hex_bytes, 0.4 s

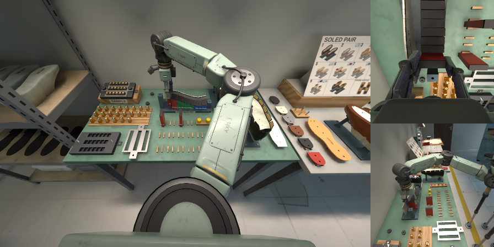R -93 417 570, 0 100 0, 1 0 -100, 50. Base. Head 1 50. Camera 542, 0 77 64, 100 0 0

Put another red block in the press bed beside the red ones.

82F803884800800800A08800800800800800
